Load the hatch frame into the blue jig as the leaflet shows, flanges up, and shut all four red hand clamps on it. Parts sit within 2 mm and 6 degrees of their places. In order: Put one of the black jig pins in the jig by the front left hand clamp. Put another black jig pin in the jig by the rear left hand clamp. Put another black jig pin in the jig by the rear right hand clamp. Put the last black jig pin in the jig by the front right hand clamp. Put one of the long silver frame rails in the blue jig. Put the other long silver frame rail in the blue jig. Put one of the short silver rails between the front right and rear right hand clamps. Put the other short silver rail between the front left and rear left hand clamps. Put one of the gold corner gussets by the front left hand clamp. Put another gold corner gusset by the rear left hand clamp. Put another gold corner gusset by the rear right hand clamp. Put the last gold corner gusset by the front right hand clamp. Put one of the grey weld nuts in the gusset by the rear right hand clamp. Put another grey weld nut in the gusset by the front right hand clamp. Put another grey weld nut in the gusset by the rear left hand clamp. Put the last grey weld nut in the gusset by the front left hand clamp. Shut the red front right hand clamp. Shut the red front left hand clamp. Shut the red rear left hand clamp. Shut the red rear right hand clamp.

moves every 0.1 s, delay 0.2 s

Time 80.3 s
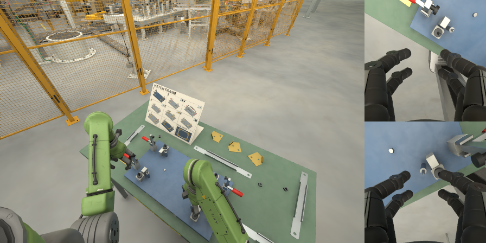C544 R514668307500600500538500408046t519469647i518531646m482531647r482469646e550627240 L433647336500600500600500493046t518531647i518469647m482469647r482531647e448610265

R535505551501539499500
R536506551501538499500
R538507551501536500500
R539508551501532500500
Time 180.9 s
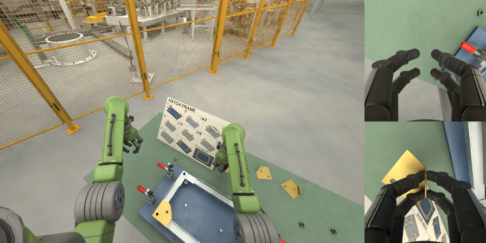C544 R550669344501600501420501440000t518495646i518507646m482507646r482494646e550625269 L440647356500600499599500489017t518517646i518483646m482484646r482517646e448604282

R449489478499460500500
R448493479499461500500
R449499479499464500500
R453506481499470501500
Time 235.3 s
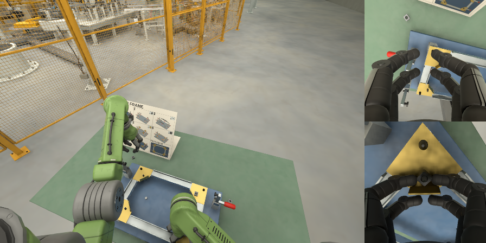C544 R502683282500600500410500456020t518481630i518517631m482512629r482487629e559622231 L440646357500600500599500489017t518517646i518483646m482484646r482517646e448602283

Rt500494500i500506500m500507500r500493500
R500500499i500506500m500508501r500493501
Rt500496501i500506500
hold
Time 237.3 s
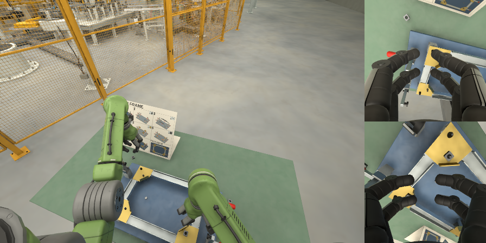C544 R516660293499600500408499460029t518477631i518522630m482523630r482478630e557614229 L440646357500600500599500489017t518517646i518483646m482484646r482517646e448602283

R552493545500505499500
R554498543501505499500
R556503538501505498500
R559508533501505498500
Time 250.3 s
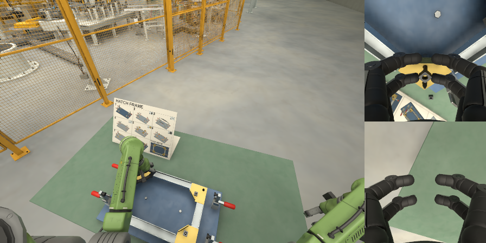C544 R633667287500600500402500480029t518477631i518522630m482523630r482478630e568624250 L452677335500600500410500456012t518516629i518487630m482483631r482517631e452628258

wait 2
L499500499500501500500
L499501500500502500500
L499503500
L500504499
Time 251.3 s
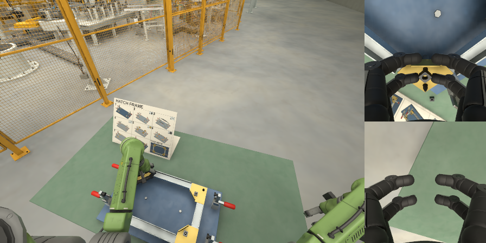C544 R633667287500600500402500480029t518477631i518522630m482523630r482478630e568624250 L452680335500600500410500457012t518516629i518487630m482483631r482517631e452629258

L499505499
L499504500
L500503500
L500502499
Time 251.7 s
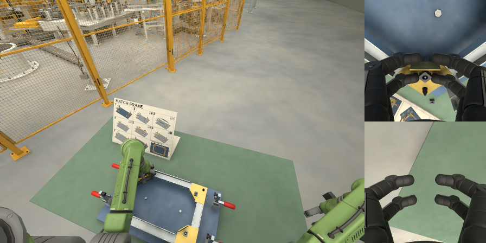C544 R633667287500600500402500480029t518477631i518522630m482523630r482478630e568624250 L452682335500600500410500457012t518516629i518487630m482483631r482517631e452629258

Lt500499500i500501500m500504499r500496499
hold
Lt500499501i500498501m500501500r500499500
Lt500500501i500497501
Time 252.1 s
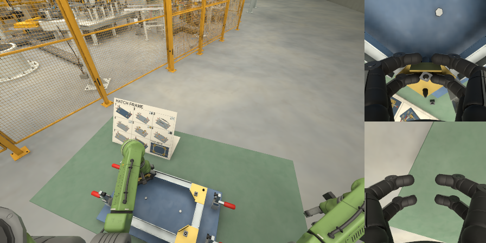C544 R633667287500600500402500480029t518477631i518522630m482523630r482478630e569624250 L452683335500600500410500457012t518516629i518487630m482485630r482516631e452630258

Lr500498500
Lm500501500r500498499
hold
Lt500503500i500497500m500498500r500501499
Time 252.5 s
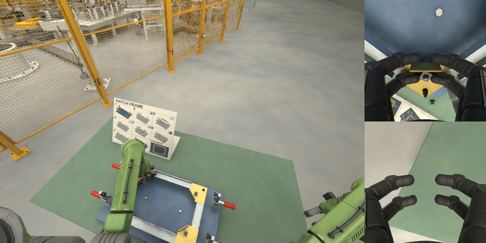C544 R633667287500600500402500480029t518477631i518522630m482523630r482478630e568624250 L452683335500600500410500457013t518515630i518486630m482484631r482516631e452630258

Lt500507500i500492500m500493500r500506499
Lt500507500m500492499r500507499
Lm500495500r500505500
hold
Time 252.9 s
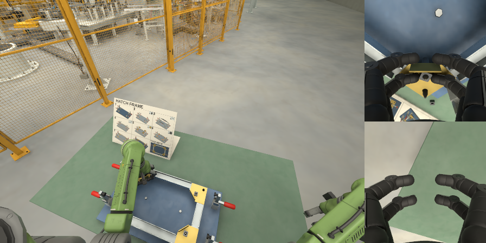C544 R633667287500600500402500480029t518477631i518522630m482523630r482478630e569624250 L452683335500600500410500457020t518518631i518482630m482482631r482518630e452630258

hold
Lm500501500
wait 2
L498500499496505498500
L497500499493510497500
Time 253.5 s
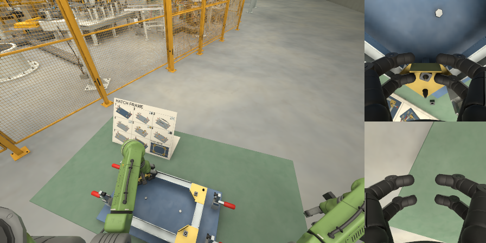C544 R633667287500600500402500480029t518477631i518522630m482523630r482478630e568624250 L452683335500600500410500457029t518523630i518477630m482477631r482523630e452630258

L497499499491513496500
L496499500491514497500t500502501
L495499500490514497500
L495499500491513497500
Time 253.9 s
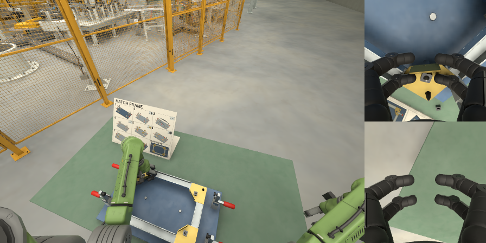C544 R632667288500600500402500480029t518477631i518522630m482523630r482478630e568624250 L452682334503599490405500469027t518521630i518477630m482478630r482523630e451628263

L497499499494509498500
Lm500499501
Lr500500501
hold
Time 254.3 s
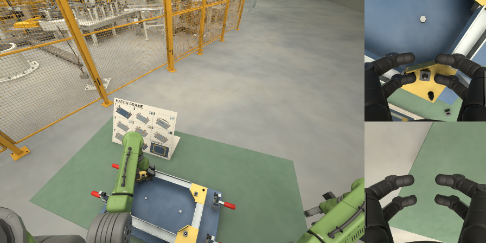C544 R633667287500600500402500480029t518477631i518522630m482523630r482478630e569624249 L451682334503598480401500484029t519522630i518477630m482478630r482522630e451625269

hold
Lm500499501
Lt500497500i500503500m500502500r500497500
Lt500495500i500508500m500505500r500495500
Lt500495500i500507500r500495500
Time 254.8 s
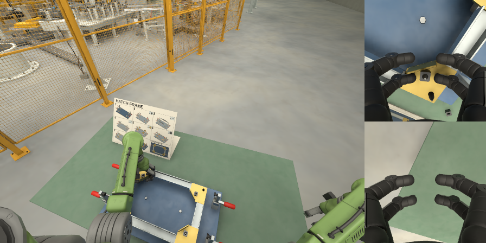C544 R633667287500600500402500480029t518477631i518522630m482523630r482478630e568624250 L451682334503598480401500484029t519523631i518477630m482478630r482522630e451625270

Lm500505500r500495500
Lt500498500i500504500m500505500r500495500
L499500499t500497500r500495500
Lt500497500m500501500r500500501
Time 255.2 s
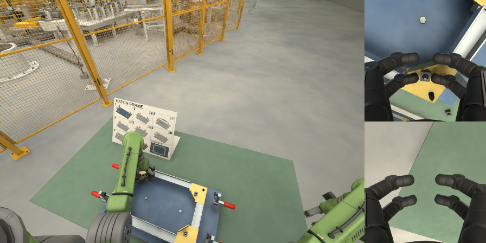C544 R633667287500600500402500480029t518477631i518522630m482523630r482478630e568624250 L451682334503598480401500484017t519517631i518484630m482483630r482517630e451625270

Lt500501500r500499500
Lt500500498i500503498m500504498r500496498
Lt500498498i500506497m500507497r500493497
hold
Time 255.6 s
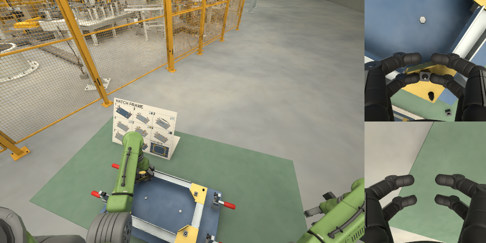C544 R633667287500600500402500480029t518477631i518522630m482523630r482478630e568624250 L451682334503598480401500484013t519516631i518487630m482484630r482515631e451625270

Lr500494497
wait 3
L499499499
L499498499
L500497499
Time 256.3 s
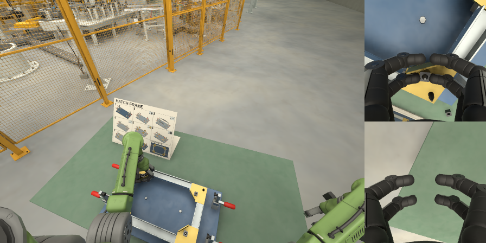C544 R633667287500600500402500480029t518477631i518522630m482523630r482478630e568624250 L451682334503598480401500484005t519513629i518493628m482485630r482514630e451625270

L500496499
hold
hold
hold
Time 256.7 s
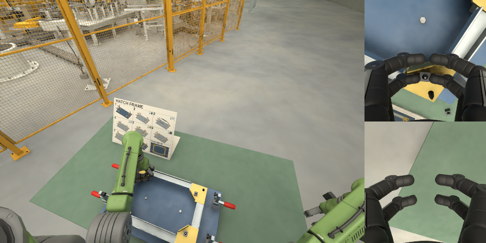C544 R633667287500600500402500480029t518477631i518522630m482523630r482478630e568624250 L451681334503598480401500484004t519513629i518493628m482485630r482514630e451624269

hold
L506497491500504500500
L513494482500508500500
L518493477500510500500
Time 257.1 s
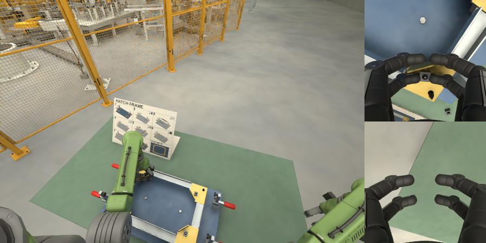C544 R633667287500600500402500480029t518477631i518522630m482523630r482478630e568624250 L451681334503598479401500484004t519513629i518493628m482485630r482514630e451624269

L520494476500510499500
L520495476500510500500t500497500i500501500m500502501r500494499e503492481
L518494478500510500500m500502500
L516493478499510500500t500500502i500495503m500496503r500504503
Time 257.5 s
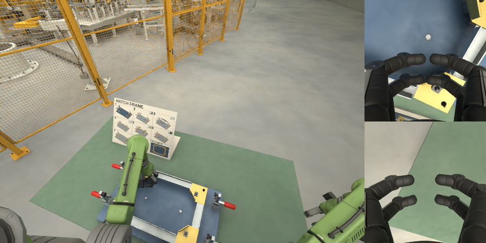C544 R633667287500600500402500480029t518477631i518522630m482523630r482478630e569624250 L458678325501598480400500498004t519513629i518493628m482491627r482509627e453624262

L515495478499510499500
Re500501500 L516493479499510499500e500490483
Re500502500 L516493479500510499500e499489484
L516493478500510500500
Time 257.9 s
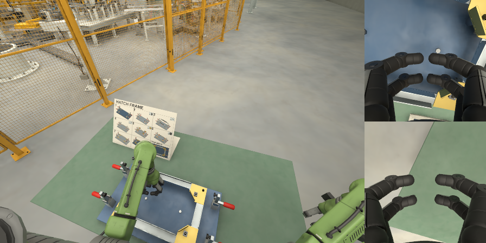C544 R633669288500600500402500480029t518477631i518522630m482523630r482478630e568625250 L464678318497598480401500510006t519512630i518490630m482489630r482510630e453623255

L517494478500509500500
L517494478499509500500
L515495480499509499500
L509503487499506499500
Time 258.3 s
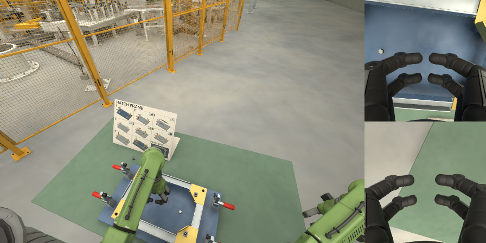C544 R632670288500600500402500480029t518477631i518522630m482523630r482478630e568626250 L472676308494598481403499526008t519512631i518488630m482488631r482512630e452620248

L503512495
L499517499
L499517499
L499517499
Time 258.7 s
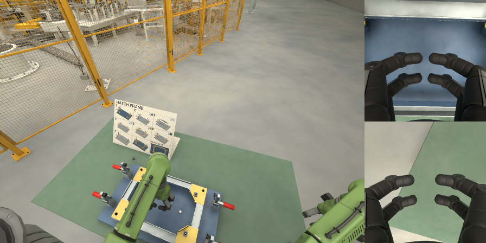C544 R633670288500600500402500480029t518477631i518522630m482523630r482478630e568626250 L475678304493598480405500532008t519512631i518488630m482488631r482512630e451620245

L499517499
L499516499
L499516499
L500517499
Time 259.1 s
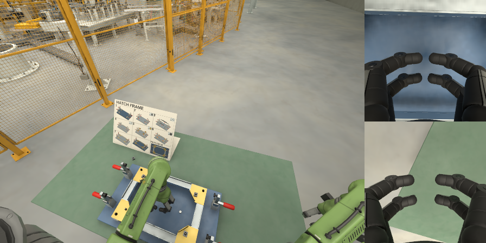C544 R633670288500600500402500480029t518477631i518522630m482523630r482478630e568626250 L475685304493598480405500532008t519512631i518488630m482488631r482512630e451624245

L499517499
L499517499
L499516499
L500512499
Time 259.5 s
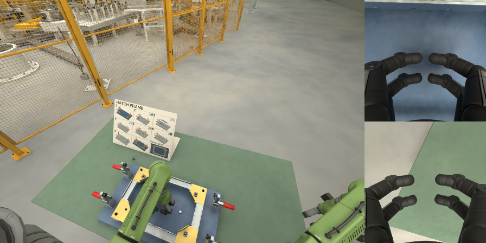C544 R633670288500600500402500480029t518477631i518522630m482523630r482478630e568626250 L475692304493598480405500532008t519512631i518488630m482488631r482512630e451627245

L499507499
L499503499
hold
hold
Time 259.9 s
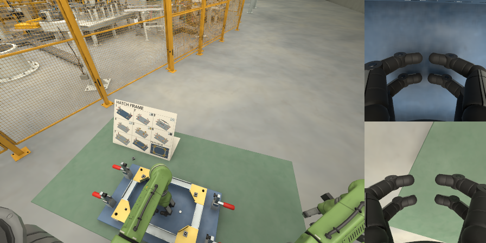C544 R633670288500600500402500480029t518477631i518522630m482523630r482478630e568626250 L475697304493598480405500532008t519512631i518488630m482488631r482512630e451629245

Lt500505500i500494500m500494500r500505500
Lt500511501i500489500m500487500r500510500
Lm500486500
Lt500505500m500489500r500507501
Lt500501499i500498500m500493500r500505501
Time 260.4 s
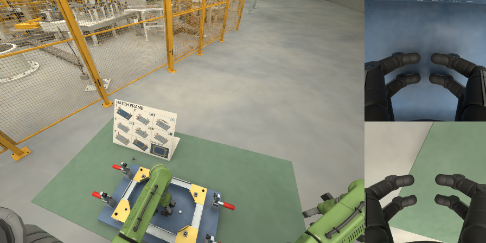C544 R633670288500600500402500480029t518477631i518522630m482523630r482478630e568626250 L475697304494598480405500532018t519518631i518483630m482483630r482516630e451629245

Lm500496501
Lm500499501r500503501
Lm500501501
Lm500502501
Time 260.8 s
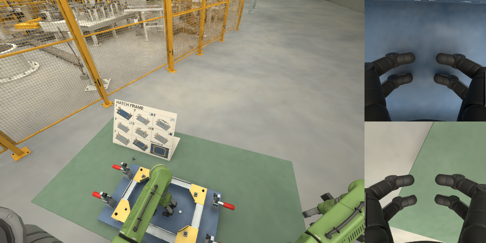C544 R633670288500600500402500480029t518477631i518522630m482523630r482478630e568626250 L475697304494598480405500532029t519523631i518478631m482473630r482522630e451629245

Lm500503501
L499499499m500504501
L499497499
L499493500m500503500r500499500
L499489500
L499488499
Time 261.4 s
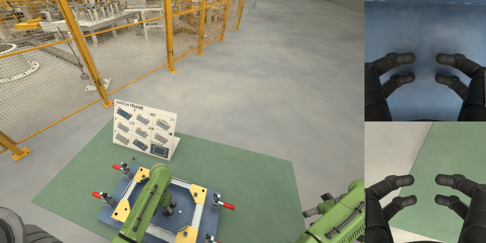C544 R633670288500600500402500480029t518477631i518522630m482523630r482478630e568626250 L475696304494598480405500532029t519523631i518478631m482476631r482524631e451629244

L499489499
L500492499
L499496499
hold
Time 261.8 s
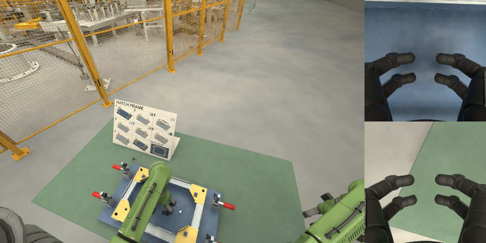C544 R633670288500600500402500480029t518477631i518522630m482523630r482478630e568626250 L475691304494598480405500532029t519523631i518478631m482478631r482523631e451627244

hold
hold
L497493503501500500500
L494485508503500499500
L489477518504499499500
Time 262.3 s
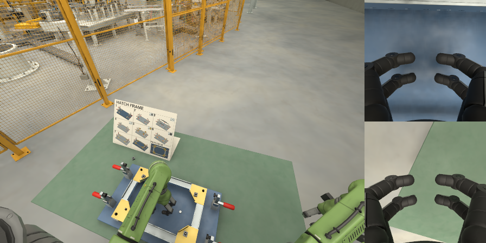C544 R633670288500600500402500480029t518477631i518522630m482523630r482478630e568626250 L475691304494598480405500532029t519523631i518478631m482478631r482523631e451627244

L483473529503496499500
L478475541503488499500
L476480550503481500500e505495538
L475486555503474500500e503496544
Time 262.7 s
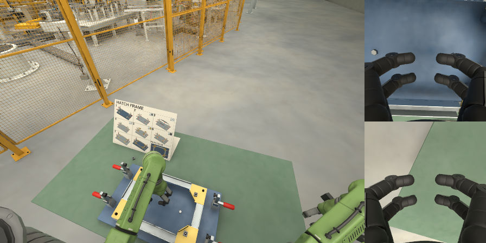C544 R633670288500600500402500480029t518477631i518522630m482523630r482478630e568626250 L470682314496599484404500528029t519523631i518478631m482478631r482523631e452625248

L476491557504470500500
L477495556504468501500
L478497555504466502500
L475501552504465502500
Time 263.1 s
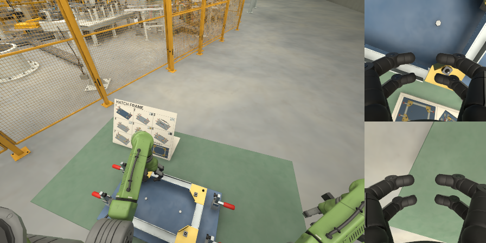C544 R633669287500600500402500480029t518477631i518522630m482523630r482478630e568626250 L461676336502599488400501491029t519523631i518478631m482478631r482523631e453621264

L471506549505464502500
L465511543505464502500
L459514538504464503500
L454517533504466503500
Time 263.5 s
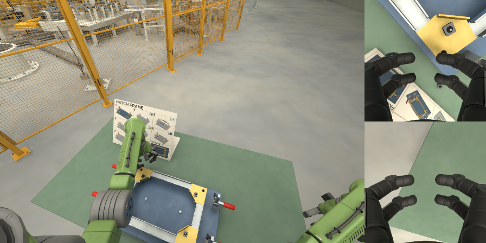C544 R633669287500600500402500480029t518477631i518522630m482523630r482478630e568626249 L452677355504600492413499450029t519523631i518478631m482478631r482523631e451617283

L453519530504469503500
L457521525504473503500
L462522520503478504500
L471523514502484503500
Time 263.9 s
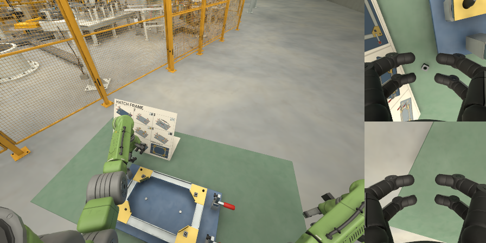C544 R633669287500600500402500480029t518477631i518522630m482523630r482478630e569626249 L432684371503600497450499413029t519523631i518478631m482478631r482523631e444615295

L480522510502489502500
L489518505502493501500
L496514501
L499508499
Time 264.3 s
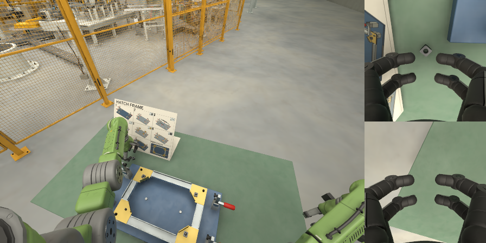C544 R633669287500600500402500480029t518477631i518522630m482523630r482478630e569626249 L422692376501600499468499405029t519523631i518478631m482478631r482523631e438613303

hold
hold
hold
L500504498500498500500
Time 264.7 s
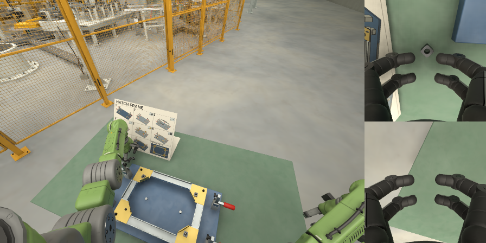C544 R633669287500600500402500480029t518477631i518522630m482523630r482478630e569626249 L420696377500600500471500404029t519523631i518478631m482478631r482523631e437613304

L499509498
L499512498500498500500
L499511498
L500508498
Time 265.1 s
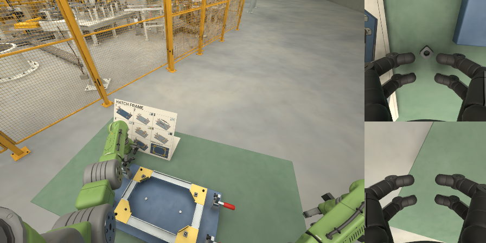C544 R633669287500600500402500480029t518477631i518522630m482523630r482478630e569626249 L420698377500600500472500404029t519523631i518478631m482478631r482523631e437614305

L500506499
hold
hold
Lm500499500
